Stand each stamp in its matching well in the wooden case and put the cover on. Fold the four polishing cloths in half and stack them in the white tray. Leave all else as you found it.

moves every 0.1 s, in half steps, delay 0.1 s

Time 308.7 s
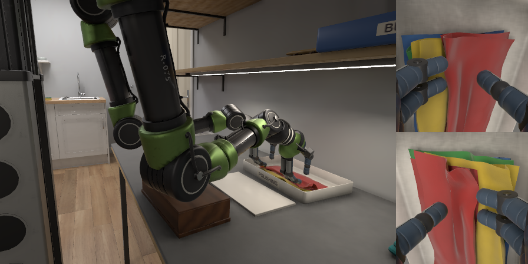C511 R581571438539591517417542465028t500477645i512522646m488522646e487538358 L565570478539590517583457535029t500524645i512478647m488478646e444538446

R482470490492500518500 L480468491493498517500
R485468494491500520500t500495500i500504500m500505500 L485468494491500520500t500504500i500496500m500496500
R489468495490500524500t500487500i500513500m500513500 L491468496490500524500t500512500i500488500m500487500
R493468497489500526500t500485500i500515500m500515500 L494470498488500528500t500514500i500485500m500485500
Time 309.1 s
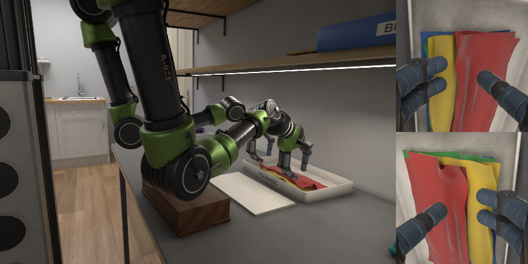C511 R578566436530594513413533463032t500475645i512524647m488524646e490537361 L562566476531594513587467537032t500525646i512476647m488476646e448538446

R498472499488500528500 L498474499488500528500t500511500
R504478502488500528500m500506500 L502478501487500529500
R509484504488500528500 L507484503488500528500
R513490505489500526500 L514488504490500524500
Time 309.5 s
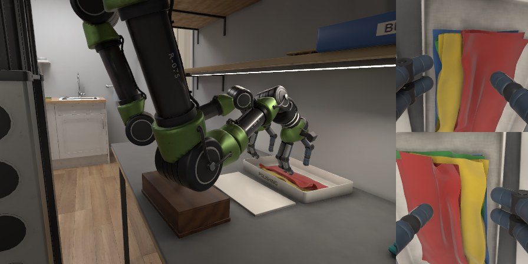C511 R578562436516599507409517462058t500462645i512537646m488537646e497534367 L562562476515599507591483539058t500538646i512463647m488463646e457534449

R513494505491500520500 L516494504491500520500
R511496505494500515500 L514496504494500515500
R507498503496500509500 L507498503496500509500
hold
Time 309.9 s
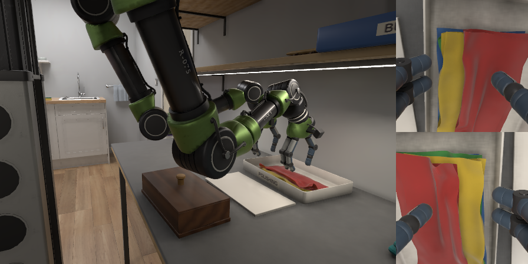C511 R580562437504600502408505461059t500462645i512537646m488537646e503531371 L564562477504600502592495539059t500538646i512462647m488463646e465531451

R501498498
hold
hold
hold
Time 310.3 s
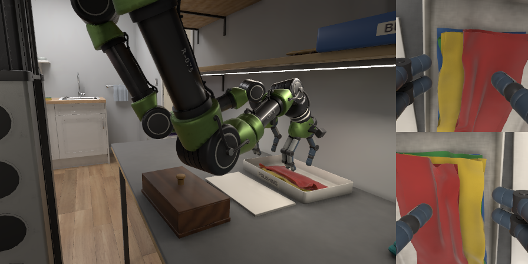C511 R581561437503600501408503461059t500462645i512537646m488537646e503531372 L564561477503600501592497539059t500538646i512462647m488463646e465531451

hold
R500500500 L500500500
hold
L500500500
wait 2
R500502500 L500502500
R504508502 L504508500499498502500
R509516504499498502500 L508516501
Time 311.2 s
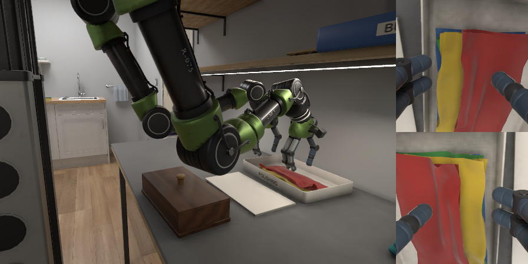C511 R581562438503600501408503461059t500462645i512537646m488537646e503531372 L564562477503600502592497539059t500538646i512462647m488463646e466531451

R514522504 L512522503498496504500
R517528505498498504500 L516528504498496504500
R517532505498498504500 L517532505497496503500
R516536504 L514536504498496504500
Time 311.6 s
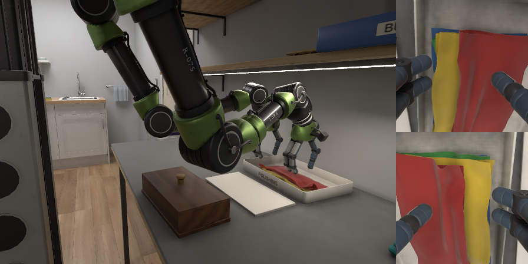C511 R583566438501600500408502460059t500462645i512537646m488537646e505529373 L567566478501600501591499541059t500538646i512462647m488463646e468529452

R512538503499500502500 L510538502
R506540501 L504538500
R503540499 L501540498
R501536498 L498536499
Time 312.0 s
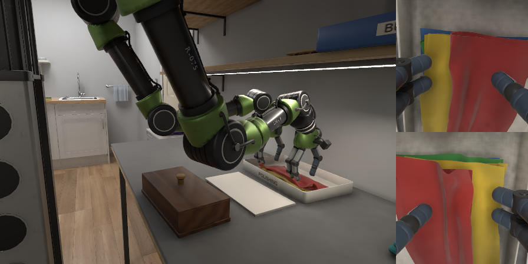C511 R585572439500600500408500460059t500462645i512537646m488537646e506529373 L569572478499600500591501542059t500538646i512462647m488463646e469529452

R498530499 L498530499
R498522499 L498522499
R498516499 L498516499
hold
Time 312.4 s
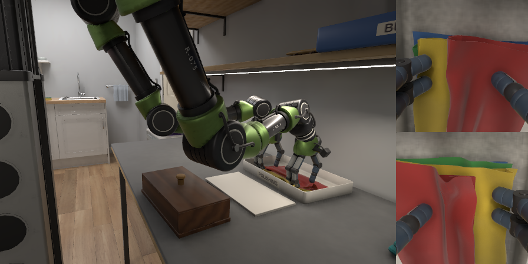C511 R586577439500600500408500460059t500462645i512537646m488537646e506529373 L569578478499600500591501542059t500538646i512462647m488463646e469529452

hold
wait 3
R498500499 L498500499
R498502499
L498502499
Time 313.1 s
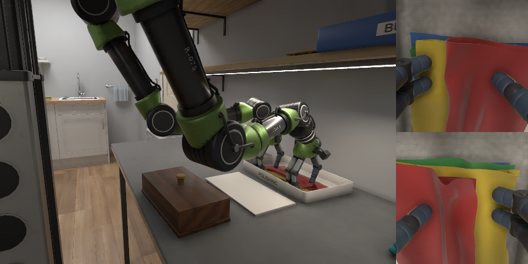C511 R586578439500600500408500460059t500462645i512537646m488537646e506529373 L569578478500600500591500542059t500538646i512462647m488463646e469529452

R498502499 L498502499
R498502499 L498502499
R498502499 L498502499
R498502499
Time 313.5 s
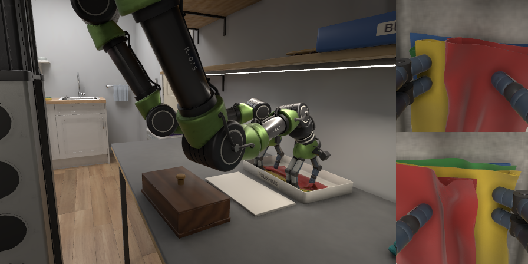C511 R586579439500600500408500460059t500462645i512537646m488537646e506529373 L569579478499600500591501542059t500538646i512462647m488463646e469529452

R498502499 L498502499
R498504499
hold
R498502499 L498500499
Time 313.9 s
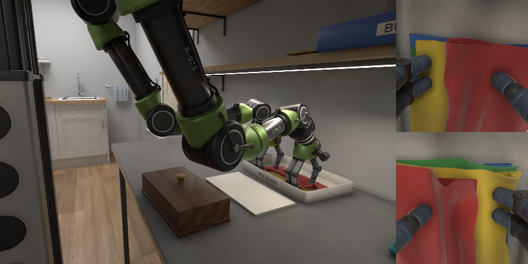C511 R586580439500600500408500460059t500462645i512537646m488537646e506529373 L568579478499600500591501542059t500538646i512462647m488463646e468529452

R498502499
hold
hold
Lt500501500
R499500497499500502500 L501500498
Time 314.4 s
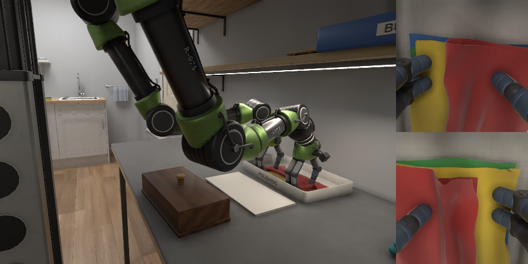C511 R586580439500600500408500460059t500461645i512538646m488537646e506529373 L568580478500600500591500542059t500539646i512462647m488463646e468529452

Rt500497500i500502500m500503500 Lt500503500i500498500m500497501
R502500501i500503500 L502500501
R504502502t500495500i500504500m500504500 L502500501t500505500i500496500m500495501
R506500502t500494500i500504500m500504500 L504500502t500505500m500495500
R506500501t500493500i500504500m500504500 L504502502t500506500i500496500m500494500
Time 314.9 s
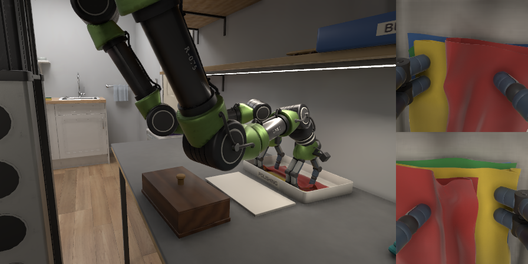C511 R586580439500600500408500460063t500460645i512540646m488539646e506529373 L569580479500600500591500542063t500541646i512461647m488461647e469529452

R506500501499500502500t500492500i500504500m500504500 L504500502t500505500m500494500
R506502502t500493500i500504500m500504500 L504500502499500502500t500506499i500495499m500493499
R506502502t500492500i500505500m500505500 L504500502i500495500m500494499
R506502502t500493500 L504502502t500506500i500493500m500493499
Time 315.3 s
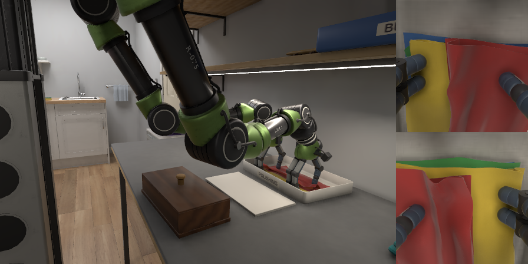C511 R587580440499600499408499460074t500453645i512544646m488544646e508528374 L570580479499600500591501542076t500548645i512456646m488454647e470528452

R506500502t500491500i500506500m500505500 L504500502i500497500m500498500
R506500502i500506500 L504500502m500501500
Ri500506500
Ri500502500 Lt500501500
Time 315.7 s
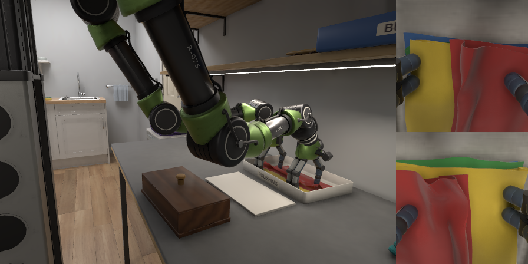C511 R588580440499600499408499460087t500445645i512550647m488549646e509527375 L571580479499600500591501542083t500552645i512452647m488451646e471528452

Rt500500501i500499500 L500500500t500499500
Rt500501501
Rt500502501 Lt500498500
Rt500503500 Lt500498500
Rt500503500 Lt500498500
Rt500504500 Lt500498500
R499498497t500504500 L498496499t500497500
R497492497500498500500t500504500 L497490501498496499500
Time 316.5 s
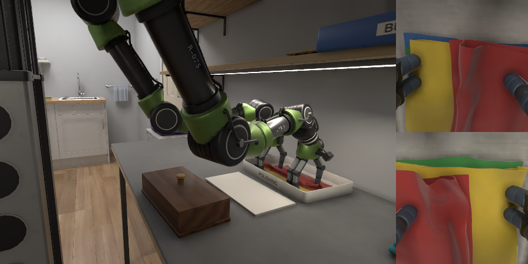C511 R588580440499600500408499460086t500447646i512550646m488549646e509527375 L571580479499600500591501542081t500550645i512452646m488452646e471528453

R497482497t500504500 L497482501
R498472499 L497472501t500498501
R498464499t500508500i500491500m500491500 L498464499t500491500i500509500m500509500
R498458499t500512500i500488500m500488500 L498458499t500487500i500512500m500513500
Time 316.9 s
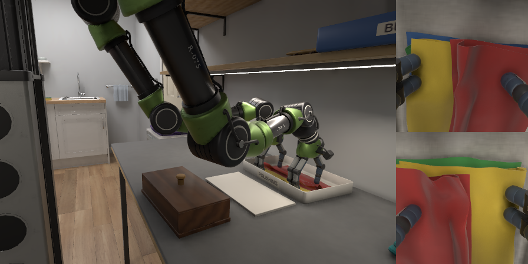C511 R588577440499600500409499459082t500451646i512549647m488549646e509527375 L571577480499600499590501544078t500547645i512452646m488452646e471528453

R500460500t500512500i500488500m500488500 L500460500t500488500i500512500m500513500
R502462501t500512500i500488500m500488500 L502462501t500488500i500512500m500512500
R506468502t500512500i500488500m500488500 L504468502t500488500i500512500m500512500
R507472503t500512500i500488500m500488500 L506472502t500488500i500512500m500512500
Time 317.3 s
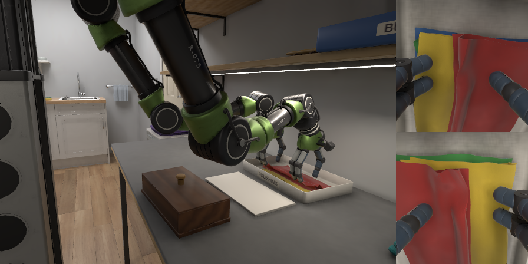C511 R589572440499600500409499459057t500463646i512537647m488537646e509527375 L571572480499600499590501544053t500534646i512465646m488465646e472527453

R510476507t500512500i500488500m500488500 L509476504t500488500i500512500m500512500
R514480508t500513500i500488500m500488500 L513480505t500489500i500512500m500512500
R516484509t500506500i500488500m500489500 L515484506t500495500i500507500m500506500
R518490508t500506500i500495500m500495500 L516488509t500496500i500505500m500505500
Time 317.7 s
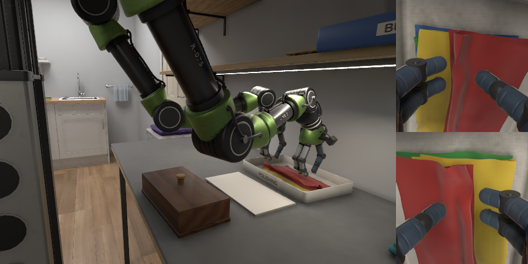C511 R591567441499600500409499459025t500479646i512522647m488521647e512525377 L573567481499600499590501544021t500519646i512480647m488480647e475525454

R518492508i500495500m500495500 L514492508t500497499m500501499
R518492508t500507498i500497499m500497499 L514494508t500491497i500506498m500506498
R516496509t500502500i500498500m500498500 L515494506t500498499i500502499m500502499
R514496508 L513496505t500494498i500505498m500505499
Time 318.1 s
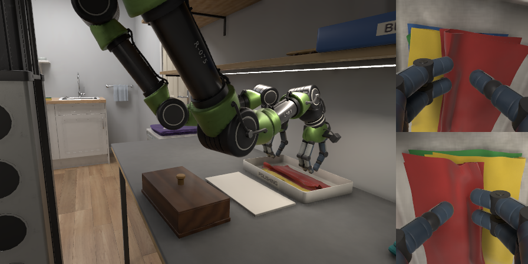C511 R594566443499600499409499459015t500484645i512516647m488516646e514523379 L575566482499600499590501544014t500515645i512484646m488484646e477524454

R512498507 L509498504t500502501i500499501m500498501
R509498504t500499500 L507498503t500497499i500503500m500502500
Lt500505502i500498502m500499502
L502498501i500499501
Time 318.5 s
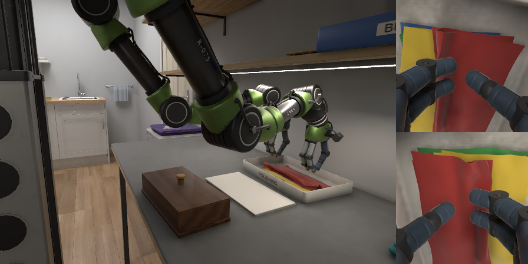C511 R596566444499600499409499459014t500484646i512515647m488515647e516521380 L578566483499600499590501544008t500512644i512487646m488486646e479522455

Lm500499501
hold
hold
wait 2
L496498498
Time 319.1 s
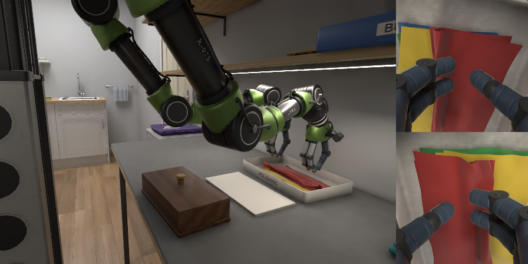C511 R596566444499600499409499459014t500484645i512515647m488515647e516521380 L578566483499600499590501544014t500516645i512485647m488485647e479522455

hold
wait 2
R500502500499500502500 L502500501
R504506502498500504500 L506506502499500502500
R511512505498500506500 L511512505499500506500
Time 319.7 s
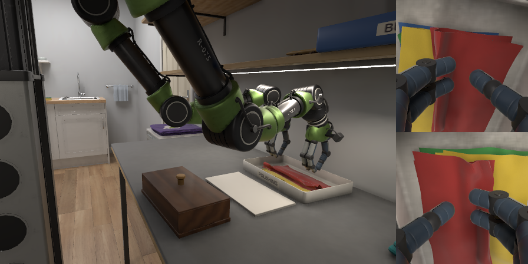C511 R596567444499600499409498459014t500484645i512515647m488515647e516521380 L578566483499600499590501544014t500516645i512485647m488485647e479522455

R515518506497500507500 L517520507499500508500
R517526507496500509500 L518526510498500510500
R515530506498500510500 L518528510496500509500
R509534504 L512532507
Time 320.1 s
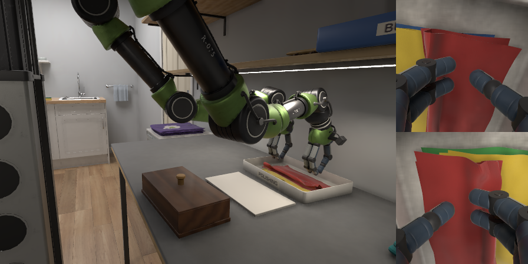C511 R599570445494600497409493459014t500484645i512515647m488515647e520518383 L580570485494600498590506544014t500516645i512485647m488485647e483519456

R505534504498500504500 L507534503
R499532502 L502534501
R498526499 L498528499500500500500
R498520499 L498522499
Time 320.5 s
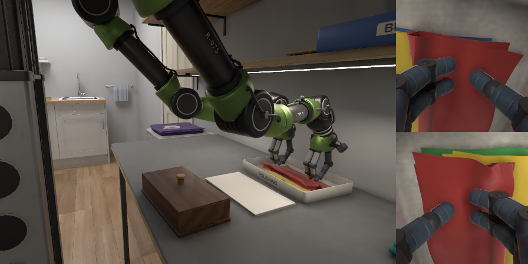C511 R600576446492600496409491459014t500484645i512515647m488515647e523515385 L582576485492600496589509544014t500516645i512485647m488485647e487516458

R498514499 L498514499
hold
L498502499
hold
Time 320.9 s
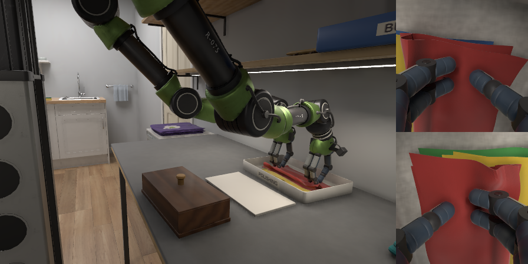C511 R600578446492600496409491459014t500484645i512515647m488515647e523515385 L582578485492600496589509544014t500516645i512485647m488485647e487516458

hold
hold
hold
R497498497
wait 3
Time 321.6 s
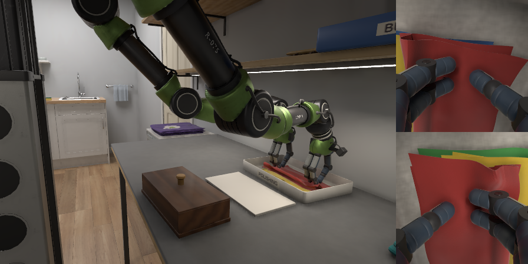C511 R600578446492600496409491459014t500484645i512515647m488515647e523515385 L582578485492600496589509544014t500516645i512485647m488485647e487516458

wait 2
R496500498 L498500499
R496502498
R496504498 L498502499
hold
R498502499
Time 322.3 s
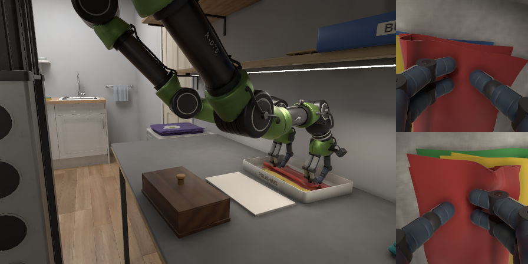C511 R600579446492600496409491459014t500484645i512515647m488515647e522515385 L582579485492600496589509544014t500516645i512485647m488485647e487516458

R498502499 L498500499
R498502499
R498502499 L496502498
R498502499
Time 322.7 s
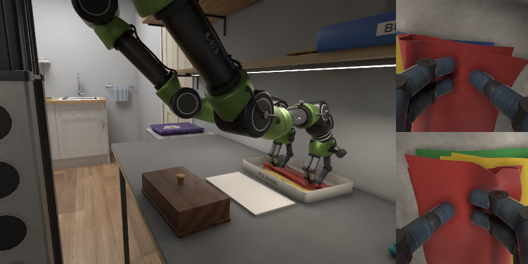C511 R600580446492600496409491459014t500484645i512515647m488515647e522515385 L582579485492600496589509544014t500516645i512485647m488485647e487516458

hold
R496502498 L498500499
hold
Rt500499501
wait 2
Rt500496501i500502500m500502500 L496500498t500502500i500497500m500498500
R493502495t500495501 L494500498t500503500
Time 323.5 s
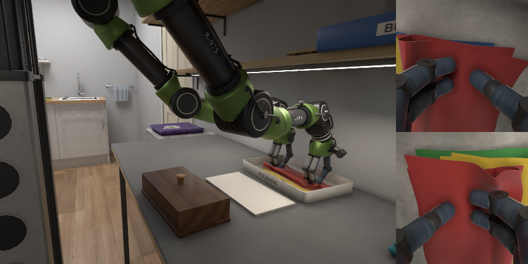C511 R600580446492600496409491459014t500484645i512515647m488516647e522515385 L582579485492600496589509544014t500516645i512485647m488485647e487516458

R492502494t500492500i500504500m500504500 L491500496t500505500i500496500m500496500
R490500493501500498500t500492500 L490500493501500498500t500505500
R491500496t500490500i500505500m500505500 L490500493t500507500i500496500m500495500
R491500496 L490502493t500506500
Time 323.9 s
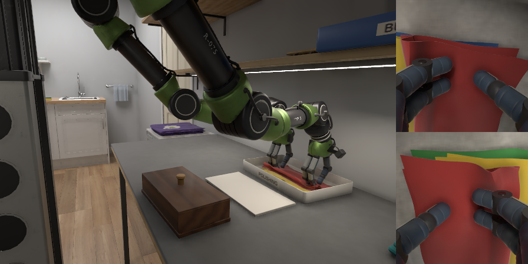C511 R599580446492600497409492459023t500479645i512519647m488519647e522516384 L581580485493600497590508544022t500521645i512482647m488482647e486517457

R491500496t500491501i500505500m500505500 L489500495t500507500i500495500m500495500
R490502493 L489500495501500498500t500506500m500497500
R490500493501500498500t500493500i500505500m500505500 L487500495t500507500i500495500m500496500
R490502493t500494500 L489502495
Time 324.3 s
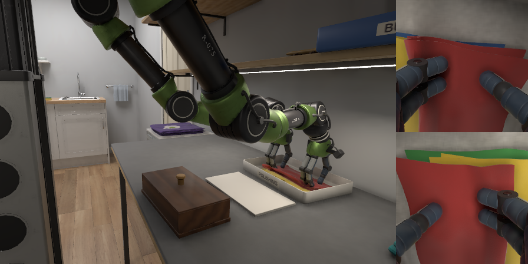C511 R597580445493600497409493459037t500470646i512524647m488524647e520518383 L579580484494600497590507544034t500528645i512477647m488477647e483519456

R491502496t500493500i500505500m500505500 L490502493t500507501i500495500m500496500
R491500496m500505500 L490500493
R492500494t500493500i500505500m500509500 L490500493501500498500t500506501i500495500m500495500
R492502494500500500500t500495500m500509501 L489502495
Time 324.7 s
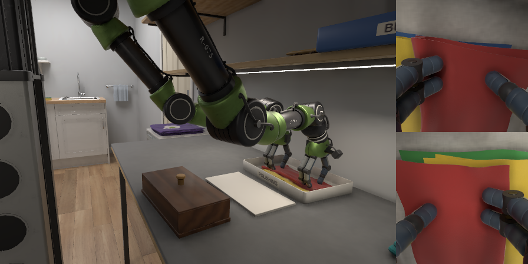C511 R596580444494600497409493459046t500465645i512529647m488527646e518519382 L578580483494600497590506544043t500533645i512472647m488473647e481521456

R492502494501500498500t500493500i500505500m500512501 L489502495t500506500i500496500m500495500
R491502496t500495500m500511501 L489502495i500496500
R491502496m500508500 Lt500503500
Ri500499500m500502500 L493502495t500501500i500496500
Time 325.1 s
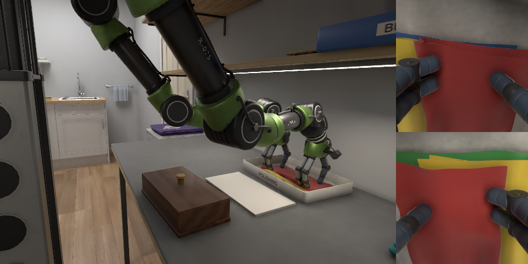C511 R595580444495600498409494459058t500461645i512532647m488538647e517521381 L577580483495600498590505544050t500537645i512471646m488469647e479522455

Rt500506500i500495499m500492499 Lt500502500i500499500m500501500
Rt500515498i500490498m500485498 Lt500496500i500503500m500504500
Rt500523495i500485496m500480496 Lt500492499i500506500m500506499
R499500497t500518496i500487497m500485497 L496500498500500500500t500490498i500506499m500507498
